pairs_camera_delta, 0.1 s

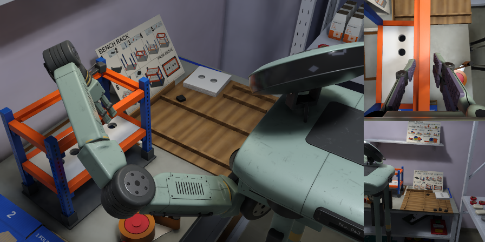R -229 -27 1159, 23 50 83, 80 39 -46, 36. Base. Camera 1043, 2 -78 -63

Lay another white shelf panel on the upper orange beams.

position x=+0 y=-8 z=-6 rotation rx=+0.0 ry=+0.0 rz=-0.1 | base forward=+0 left=+0 turn_left=+0.0
